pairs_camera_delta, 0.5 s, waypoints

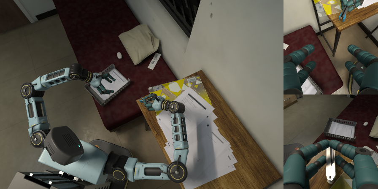R 30 37 1084, -69 -15 70, 51 -79 34, 0, tips 19 -9 127, 19 4 127, -19 14 130, -19 -14 130. L -186 -50 1073, 73 32 60, -6 91 -41, 60, tips 19 38 131, 19 -38 131, -19 -38 131, -19 37 131. Camera 1814, -4 -41 -91

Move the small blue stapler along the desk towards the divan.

R: position x=+0 y=+0 z=-1 rotation rx=+0.1 ry=+0.1 rz=+0.1 grip=+8 thumb thumb_x=+0 thumb_y=-3 thumb_z=+2 index index_x=+0 index_y=+5 index_z=+2 middle middle_x=+0 middle_y=-5 middle_z=-2 ring ring_x=+0 ring_y=+5 ring_z=-2 | L: grip=+1 thumb thumb_x=+0 thumb_y=+0 thumb_z=+0 index index_x=+0 index_y=-1 index_z=+0 middle middle_x=+0 middle_y=-1 middle_z=+0 ring ring_x=+0 ring_y=+1 ring_z=+0
